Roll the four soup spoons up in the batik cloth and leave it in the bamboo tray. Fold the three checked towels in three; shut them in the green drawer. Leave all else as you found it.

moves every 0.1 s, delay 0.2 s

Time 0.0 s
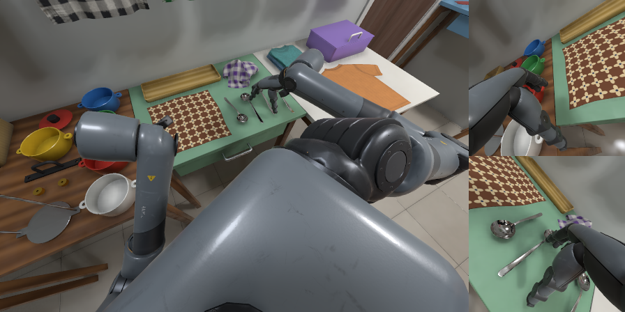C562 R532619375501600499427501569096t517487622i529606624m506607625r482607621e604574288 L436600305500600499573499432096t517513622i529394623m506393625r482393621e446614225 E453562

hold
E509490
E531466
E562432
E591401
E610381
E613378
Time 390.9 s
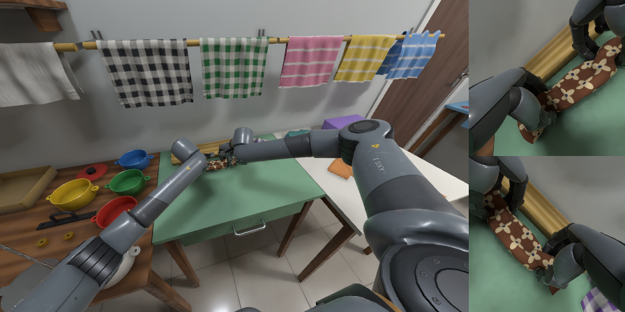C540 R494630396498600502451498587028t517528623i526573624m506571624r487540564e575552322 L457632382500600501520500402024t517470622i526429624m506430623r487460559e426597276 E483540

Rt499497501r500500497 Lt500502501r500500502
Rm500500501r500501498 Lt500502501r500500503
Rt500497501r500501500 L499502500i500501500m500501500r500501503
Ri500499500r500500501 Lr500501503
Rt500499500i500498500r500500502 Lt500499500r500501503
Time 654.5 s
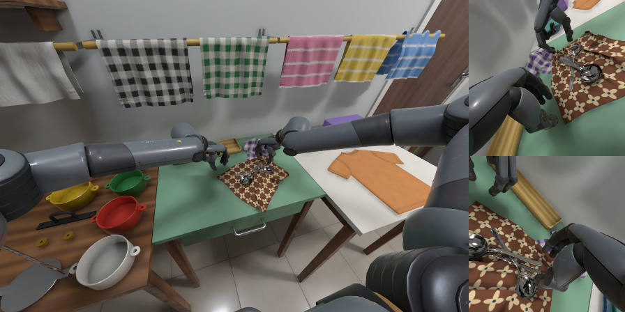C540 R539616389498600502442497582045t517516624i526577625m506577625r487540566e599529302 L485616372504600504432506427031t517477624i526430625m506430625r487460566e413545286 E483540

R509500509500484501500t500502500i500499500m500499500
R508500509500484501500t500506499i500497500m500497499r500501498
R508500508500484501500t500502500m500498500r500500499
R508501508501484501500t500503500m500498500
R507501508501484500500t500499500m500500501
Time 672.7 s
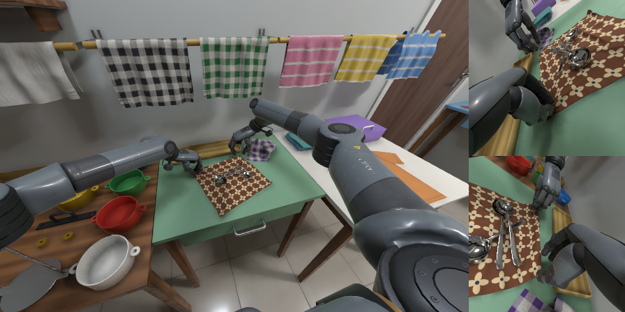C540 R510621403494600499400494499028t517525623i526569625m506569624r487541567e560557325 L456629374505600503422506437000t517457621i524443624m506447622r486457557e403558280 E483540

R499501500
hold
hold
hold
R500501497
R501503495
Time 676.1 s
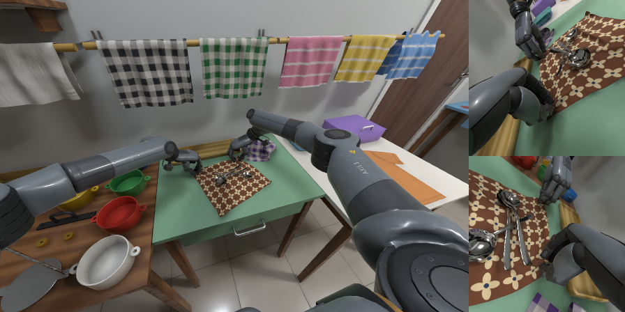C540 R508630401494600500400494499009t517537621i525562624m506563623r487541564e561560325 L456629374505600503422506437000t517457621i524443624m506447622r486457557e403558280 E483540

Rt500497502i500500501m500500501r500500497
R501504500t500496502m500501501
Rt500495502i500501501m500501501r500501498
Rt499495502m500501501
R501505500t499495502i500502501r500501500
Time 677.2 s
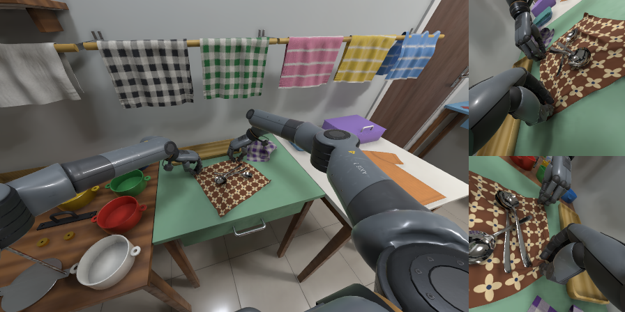C540 R507630401494600500400494499008t517537622i525561624m506562624r487540564e561560325 L456629374505600503422506437000t517457621i524443624m506447622r486457557e403558280 E483540

Rt499489502i500502500
R502506500t499489502
Rt499488502
Rt499488502i500499500
Ri500499500
Rt499489502
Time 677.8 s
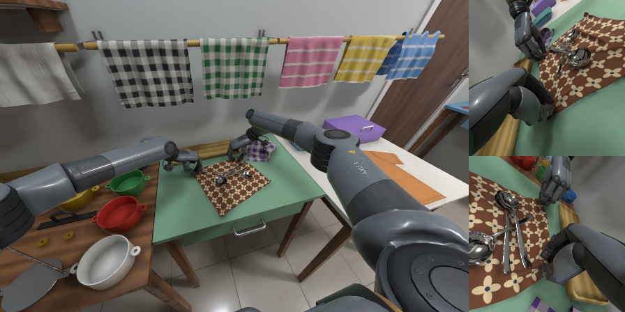C540 R507630401494600500400494499013t517534623i525564624m506563625r487540567e561560325 L456629374505600503422506437000t517457621i524443624m506447622r486457557e403558280 E483540

R503506501t500494502m500499500
Rt501505499i500497499m500496498r500500499
R502505500t501515496i499492498m500492497r500500497
R501504500t502523491i499488496m500489495
Rm500491497r500500497
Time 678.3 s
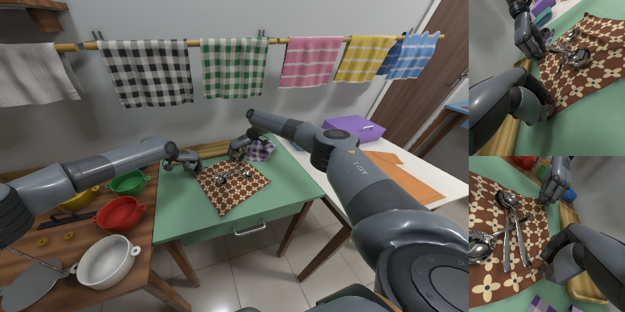C540 R508630401494600500400494499010t518534622i525561624m506560623r487540566e561560325 L456629374505600503422506437000t517457621i524443624m506447622r486457557e403558280 E483540

Rt502515494i499491497m500493497r500500497
Rm500493497r500500497
Rt502516494i499490497m500492497r500500497
R500503500t502516493r500500497
Rt502517493i499489496
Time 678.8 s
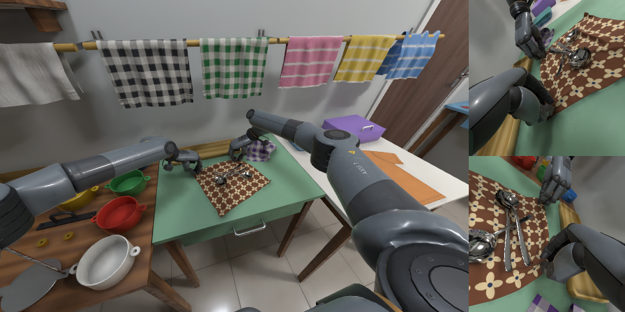C540 R508630401494600500400494499000t518541621i525558623m506555622r487540561e561560325 L456629374505600503422506437000t517457621i524443624m506447622r486457557e403558280 E483540

Ri499488496m500491496r500501498
hold
Rr500501499
Rt502518492r500501499
R500502499t502519492m500491496r500501499 L500500500
R501500498501500500500r500501499 L501498500501500501500
R502497498503500501500 L501495500503500501500
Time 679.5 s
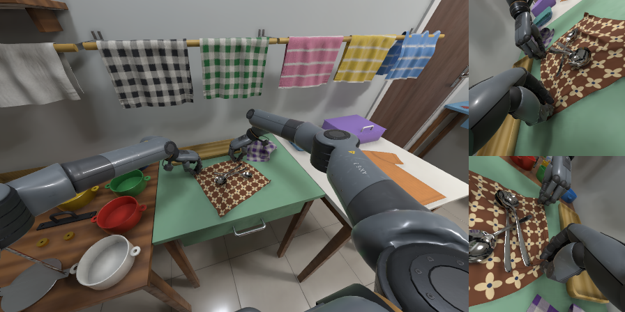C540 R508630401494600500400494499000t517541621i524557624m506554623r487542557e561560325 L456629374505600503422506437000t517457621i524443624m506447622r486457557e403558280 E483540

R504492495504500501500i499488496 L502492498504500501500
R505489493505500501500 L504490496505500502500
R505488492506500502500i499487495m500491495 L505489494506500502500
R506490490506500502500t502520491m500490495 L505490493506500502500e491486494
R507491490505500502500 L505491493506500501500e493484493
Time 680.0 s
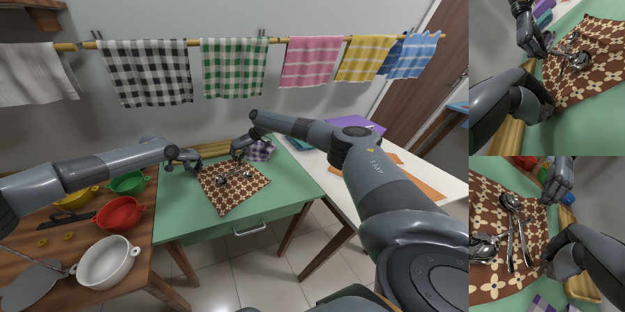C540 R509627399492599507400492498000t517541622i524558624m506554623r486543556e570557323 L458626373502599510422508438000t517457621i524443624m506447622r486457557e401555278 E483540

R507491491505500502500 L505491492506500501500
R506490491506500502500 L505492491506500502500
R506490490507500502500 L505492491506500502500
R506491490507500502500 L505492491506500502500
R506491490507500503500e518489489 L506492491507501502500
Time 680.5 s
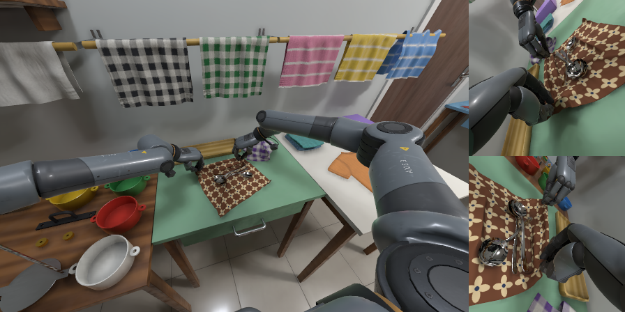C540 R512621394489598518401489497000t517541622i524557624m506554623r486543556e584551318 L460620369499598521422512439000t517457621i524443624m506447622r486457557e397547275 E483540

R506492490507500503500 L506493491507501502500e491503491
R506492491507500502500 L506493492507500501500e491507491
R506492492506500502500 L506494492507500501500e491511491
R505493493505500502500 L505495493506500502500
R504495494503500501500 L503497495504500501500
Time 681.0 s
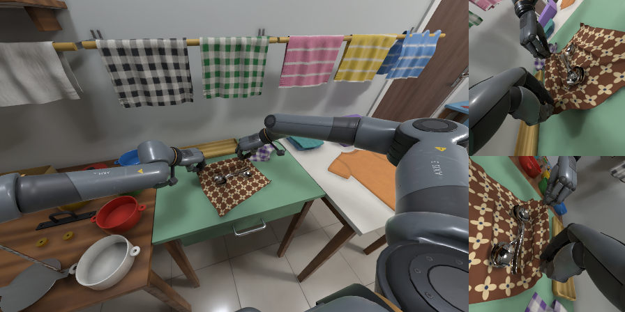C540 R516617389485594531401486496000t517541621i524557624m506554623r486543556e594546311 L463616365496594534421517441000t517457621i524443624m506447622r486457557e392548270 E483540

R502497496502500501500 L502497497503500500500
hold
hold
L500500500
hold
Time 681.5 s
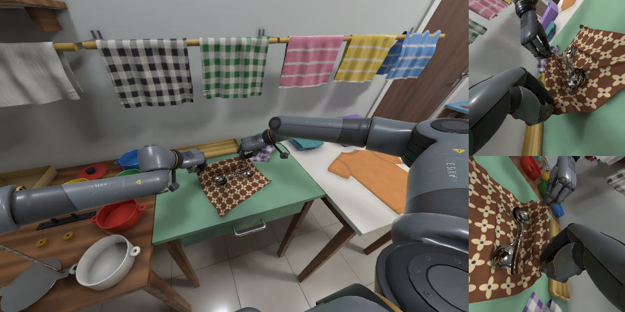C540 R517615387483592535401484495000t517541621i524557624m506554623r486543556e598545308 L465614363494592539421520442000t517457621i524443624m506447622r486457557e390552267 E483540

hold
hold
R502500497502500501500 L502501498502500501500
R504500494504501502500 L503502495504499501500
R505501490505503503500 L505503492505498500500
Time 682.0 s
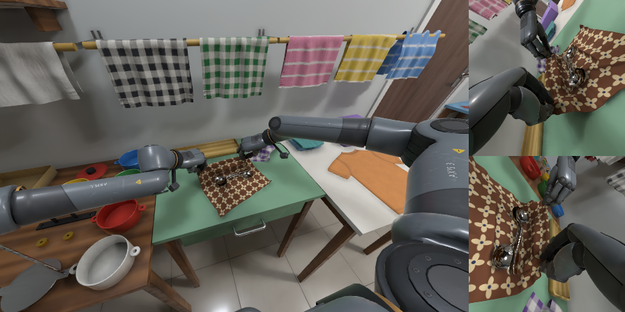C540 R517615387483592536401484495000t517541621i524557624m506554623r486543556e598545308 L465614363494592539421520442000t517457621i524443624m506447622r486457557e390552267 E483540

R506502487506504503500 L505503491507497500500
R506503486507503504500 L506504490508496501500
R506503486507503504500 L505505490508496501500
R507504488506502503500 L506506490508497500500
R507505488506500502500 L506507490507497499500
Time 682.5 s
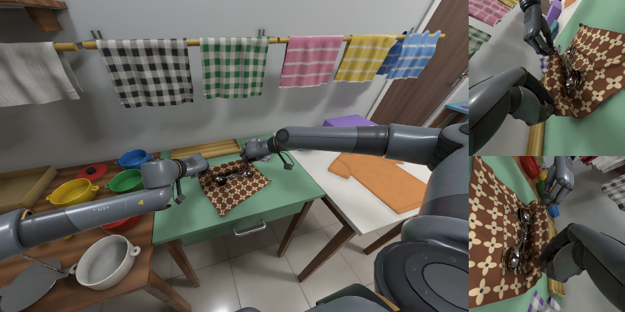C540 R520616382480586547402478498000t517541621i524557624m506554623r486543556e604543301 L467616359490586549424525441000t517457621i524443624m506448622r486457557e388564263 E483540

R506505489505500502500 L505507491506497499500
R505505491504500502500 L504506492506497500500
R504504494503500501500 L503505494504498500500
R503503495502500500500 L502503497502499500500
L501501499
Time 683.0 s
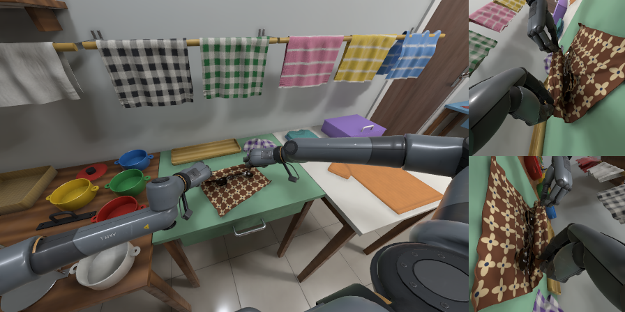C540 R523618376477581555403475496000t517541621i524557624m506554623r486543556e609543295 L470619355488580559427533440000t517457621i524443624m506448622r486457557e388577258 E483540

R500501500 L500501499501500500500
hold
L500500500
hold
hold
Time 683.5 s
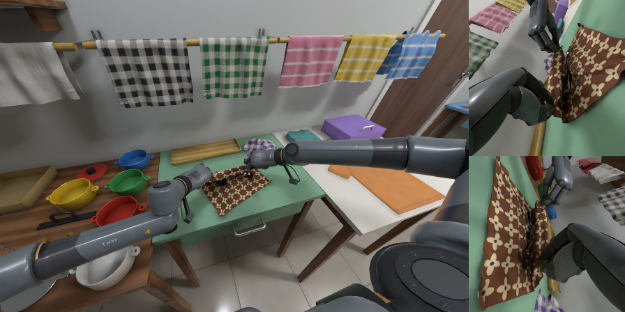C540 R523619376477580556403475496000t517541621i524557624m506554623r486543556e610543294 L470620354488579560428534440000t517457621i524443624m506448622r486457557e389580256 E483540

hold
hold
hold
hold
hold
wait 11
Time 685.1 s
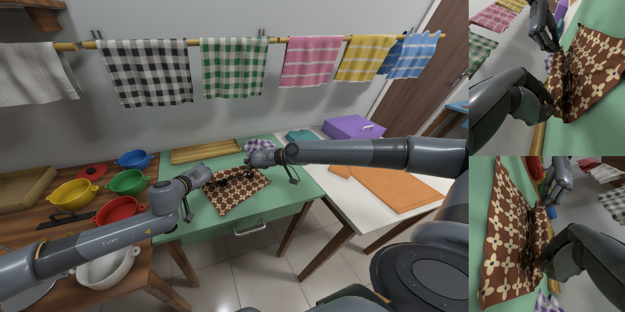C540 R523619376477580556403475496000t517541621i524557624m506554623r486543556e610543294 L470620354488579560427534440000t517457621i524443624m506448622r486457557e389580256 E483540

hold
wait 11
R501501498501500501500 L501501499
R502502495502501502500 L502502497502500500500
R503503493503501502500 L503504495503500501500
R503504492504501502500 L503505494504500501500
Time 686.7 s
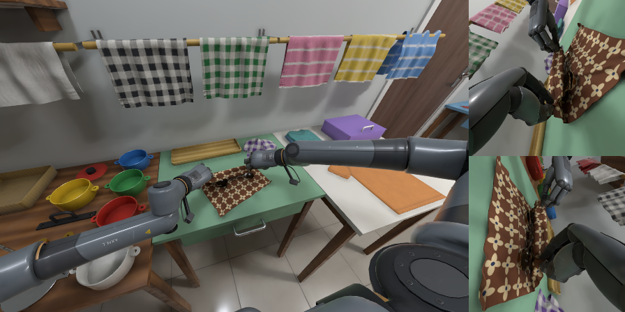C540 R524620375477579557403475496000t517541621i524557624m506554623r486543556e610544294 L470620354488579560427534440000t517457621i524443624m506448622r486457557e389580256 E483540

R504505492503502502500 L503505494504500501500
R505506493503502503500 L503506494503500501500
R504506493503501502500 L503506494503500501500
R504507493503500501500 L504507494503500501500e502508496
R503505494503500501500 L503507495503500501500
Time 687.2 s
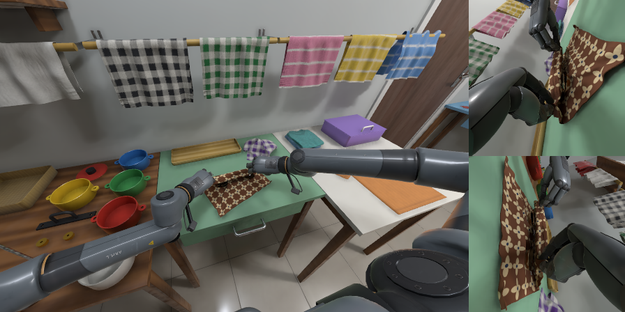C540 R526622371475575562404471497000t517541621i524557624m506554623r486543556e613547289 L472623351486575565427537443000t517457621i524443624m506448622r486457557e390586253 E483540

R503506494502500501500 L502506496502500501500
R502504497502500501500 L502504497502500500500
R502503498 L501503498
L500502499
hold
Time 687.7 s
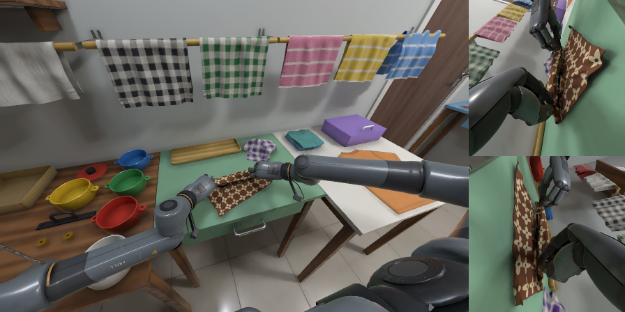C540 R527625368474572565405470495000t517541621i524557624m506554623r486543556e616553285 L473626349485571568427538444000t517457621i524443624m506448622r486457557e391590251 E483540

hold
hold
hold
hold
hold
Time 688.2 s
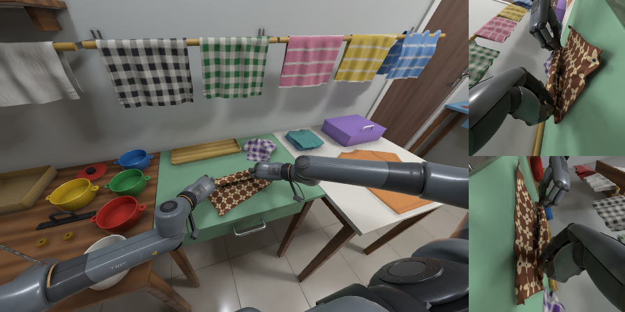C540 R527625368474572565405470495000t517541621i524557624m506554623r486543556e616553285 L473626349485571568426538444000t517457621i524443624m506448622r486457557e391591251 E483540

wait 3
Rt503520492
Rt502514495i499491497m500494497r500499502 Lt502488495i499509497m500504498r500501502
Rt500502499i500497498m500501499r500499505 Lt501500500i500502499m500497501r500502506
Rt500493502i500502500m500506501r500497507 Lt500509502i500497500m500492502r500501506
Rt499491502i500503500m500506501r500498507 Lt500511502i500496500m500492502r500501506
Rt500491502i500504501m500505501r500499505 Lt499510503i500495501m500494502r500501505
Rt500496500r500500503 Lt499505501m500497501
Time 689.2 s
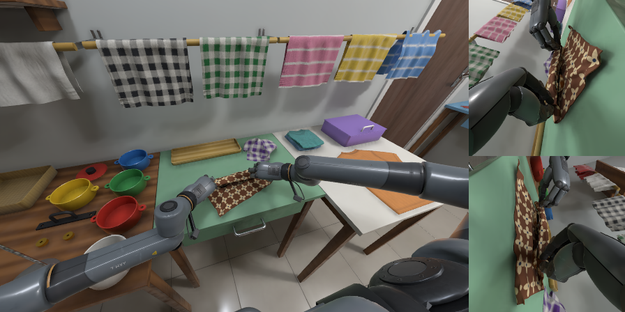C540 R527625368474572565405470495001t517540622i524558624m506556623r487541561e616553285 L473626349485571568426538444000t517459622i524443624m506444623r487459562e391591251 E483540

Rt500493500i501507500m500507500 Lt500507500i501493500m500493500
Rt500493500i501507500m500507500 Lt500506500
Lt500505500m500495500
hold
hold
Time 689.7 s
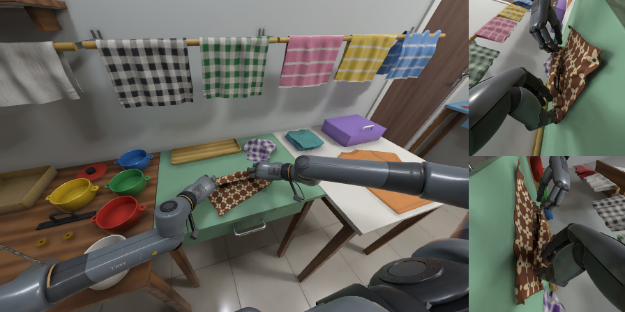C540 R527625368474572565405470495022t517528624i525566625m506566624r487540566e616553285 L473626349485571568426538444022t517472624i525434624m506434624r487460567e391591251 E483540

Rt500499500i500501500m500501500 Lt500501500i500498500m500499500
R501498499 L500497499t500501500
R501495498 L500495498
R501496498 L500496498
hold
hold
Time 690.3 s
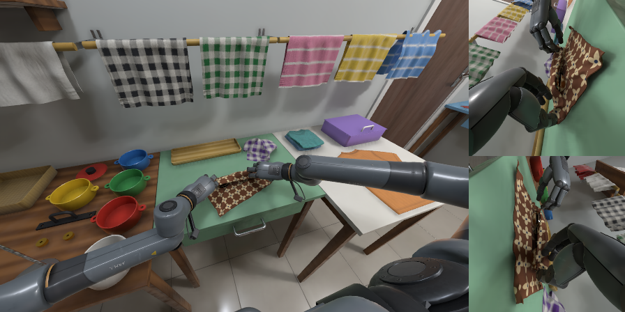C540 R527624368474572565405470495027t517525624i526569625m506569624r487540566e617552284 L473625348485571568426539444028t516475624i526431624m506431625r487460567e390590250 E483540

R501496499 L499495499
R502491497 L499490497
R503486496499501500500 L500486496499499500500
R502483498497501499500 L499484496497499499500
R499488499494501499500 L499486499495498498500
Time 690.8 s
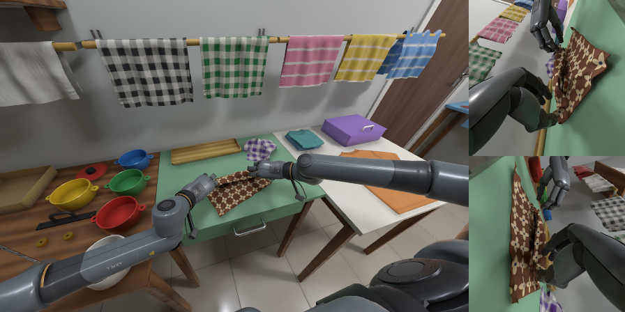C540 R528622367474572565405470495027t517525624i526569625m506569624r487540566e617551283 L473622348485571569426538444028t516475624i526431624m506431625r487460567e390589250 E483540

R499492501493502499500 L499491501494498497500
R499495502494503499500 L500494502494498497500
R499494502494503499500 L500494502494498497500
R499493502493503499500e492484505 L499493502494498497500
R499494503492503499500e492484505 L498493503494497497500
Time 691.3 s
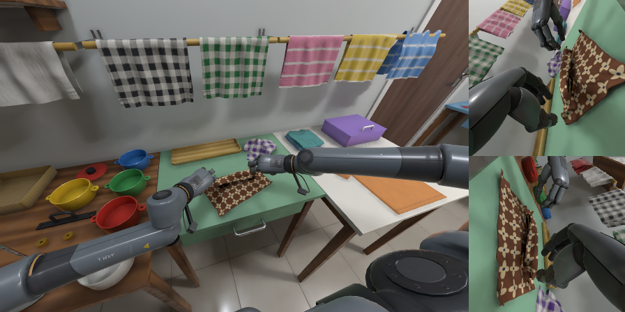C540 R528616367477577559404471502028t517525624i526569625m506569624r487540566e615540284 L473616347486578562430536439028t516475624i526431624m506431625r487460567e388583253 E483540

R499494503492503499500e493487505 L499493504493497497500
R499494504492503498500e493489504 L500494504492498496500
R498493507490504498500e492490507 L499493507491497495500
R497493510487506498500 L497492510489496494500
R496494512486506498500 L497493513488496494500
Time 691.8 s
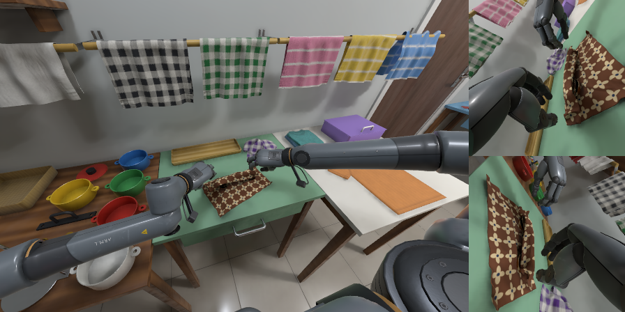C540 R528613368481585548405472511028t517525624i526569625m506569624r487540566e611533288 L473614349489586551435532431028t516475624i526431624m506431625r487460567e388577257 E483540

R495496512487505499500 L498495513489496495500
R495497511490504499500 L499496511491497496500e504485512
R496498508494503499500 L499498508494498497500
R498498504497501500500 L498499505497498498500
hold
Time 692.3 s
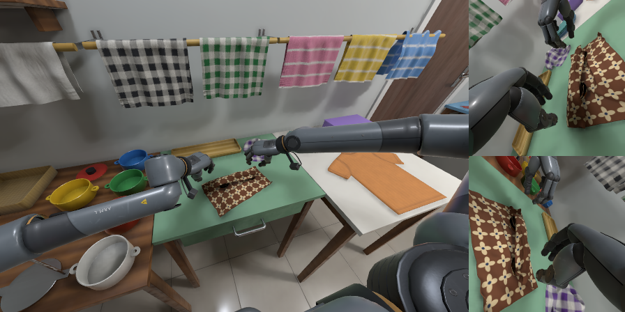C540 R526611373486595529406478526028t517525624i526569625m506569624r487540566e606531294 L472611354495595532443524422028t517475624i526431624m506431625r487460567e389569264 E483540

R500500500 L500499500500500500500
hold
Lt500501500m500499500
L500501500499498500500
L500502500497495500500i500499500
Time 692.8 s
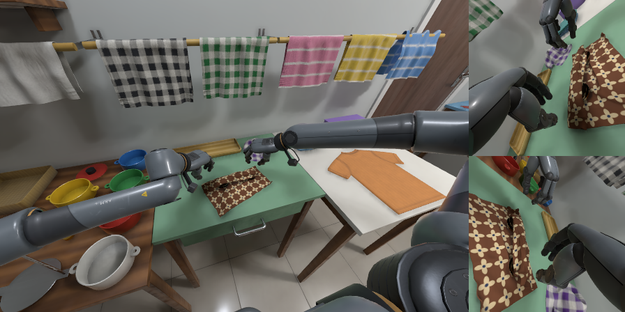C540 R525610375486595526406479528028t517525624i526569625m506569624r487540566e605531296 L471610355496596529444522420028t516475624i526431624m506431625r487460567e390568265 E483540

L500502501495492499500t500501500
L500503502493489498500t500502500i500499500m500499500
L500504503492487498500
L500504502491487499500i500499500m500498500
L500503502492487499500
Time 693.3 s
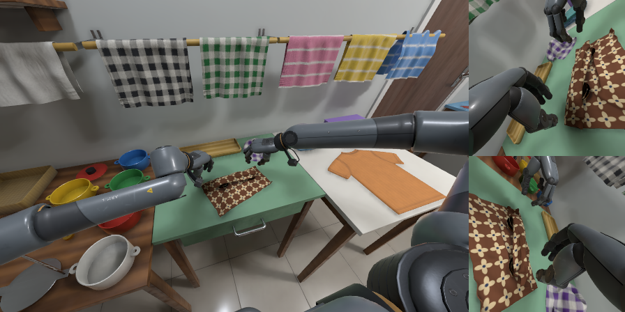C540 R525610374486595527406479527028t517525624i526569625m506569624r487540566e605531296 L471612356495598520456516411031t516477624i526430624m506430625r487460567e392568267 E483540

L500503502492487498500t500501500i500498500
L499504502492487498500t500502500m500499500
L499504502492487499500
L500504502492487499500i500499500m500499500
L500504503492487498500t501502500i500499500m500499500e511498510
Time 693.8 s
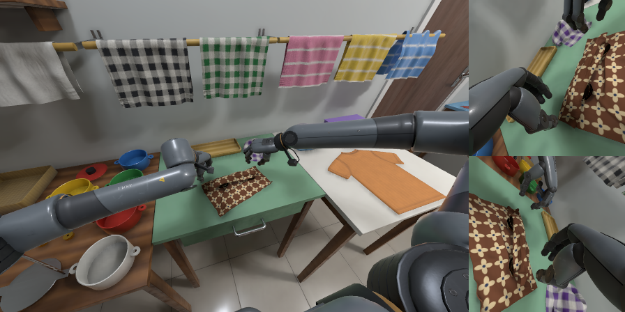C540 R525610375487595527406479527028t517525624i526569625m506569624r487540566e605531296 L471614356495600503480502402035t516479624i526427624m506428625r487460567e397569273 E483540

L499504503492488498500i500499500m500498500e510497509
L499504502492488499500i500499500e511498509
L499504501492488499500t500501500i500499500e510499508
L499503501493489499500
L500502502495492499500
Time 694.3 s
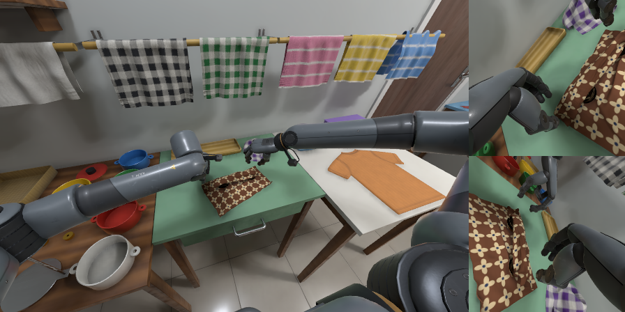C540 R525610375487595527406479527028t517525624i526569625m506569624r487540566e605531296 L471617357500599486503486401038t517480624i526426624m506426625r487460567e403569278 E483540

L500501501497494499500
L499501500
L500500500499499500500
L500500500
hold
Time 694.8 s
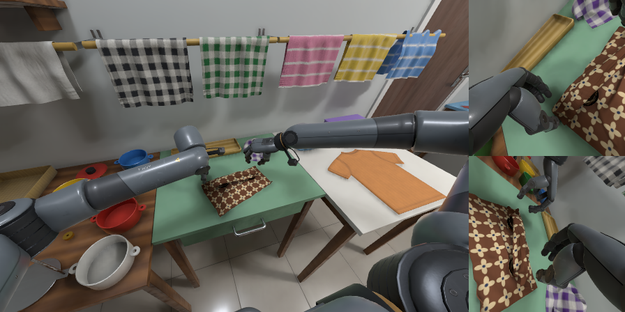C540 R525610375486595527406479527028t517525624i526569625m506569624r487540566e605531296 L471618357503598479515479403039t517481624i526426624m506425625r487460567e407568280 E483540

hold
L499502499502500500500
L499504497503500500500t500498500i500501500m500502500
L498508496505500501500t500496500
L497510496507500501500t500499500
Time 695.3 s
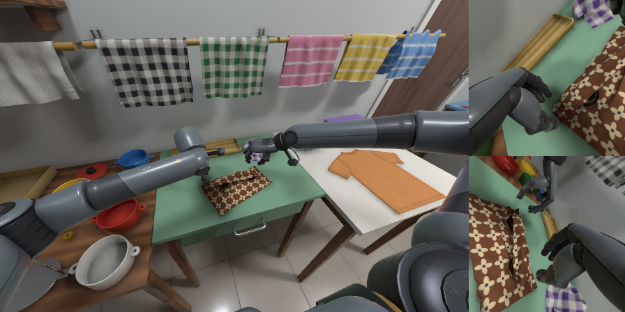C540 R525610374486595527406479527028t517525624i526569625m506569624r487540566e605531296 L470618357503598481515480403039t517481624i526426624m506425625r487460567e406569280 E483540

L498512496508500501500t500499500m500501500
L499512496508500501500t500491498i500504499m500505498r500500499
L500513497506500501500t500498500i500503500m500502500r500499500
L500513499t500494499i500503500m500503499r500500499
L500510500t500503501i500499501m500499501r500500501
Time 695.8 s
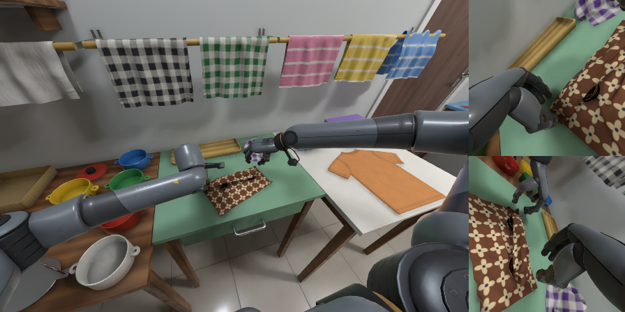C540 R525610375486595527406479527028t517525624i526569625m506569624r487540566e606531296 L470624355501600493515493401028t517474623i526429624m506430624r487460566e403573276 E483540

L500507500i500500501
hold
Li500501500
hold
hold
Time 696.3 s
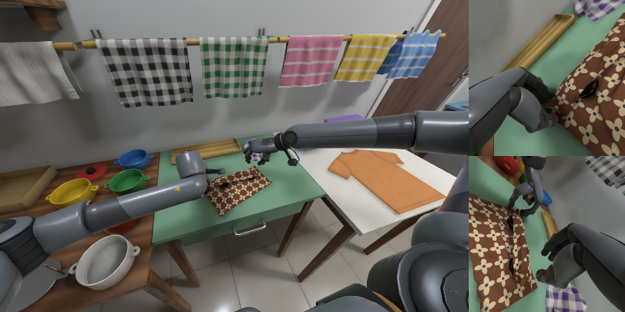C540 R525610375486595527406479527028t517525624i526569625m506569624r487540566e605531296 L470628355501600494515494401030t517476624i526430625m506430625r487460567e403575275 E483540

L500500499t500496500i500504500m500504500
L500500498t500496499i500503499m500502499r500500499
L500500498t500498500i500503500m500502500
L500500498t500496500i500505500m500505500
L500500498m500504500
L500500498t500496500i499506500m500505500r500500501
L500501498t500496500i499506500m500505500
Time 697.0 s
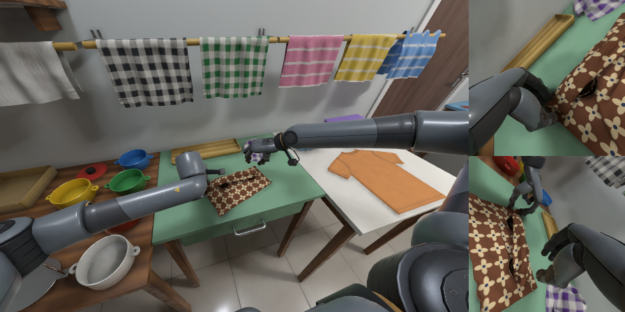C540 R525610375486595527406479527028t517525624i526569625m506569624r487540566e605531296 L470628355501600494515494401022t517473624i525434625m506433625r487460566e403575275 E483540

L500501498t500496500i499506500m500505500
Lt500496500i499506500m500505500
Lt500496500i499506500m500505500
Lt500496500i499507500m500505500
Lt500496500i499507499m500505500
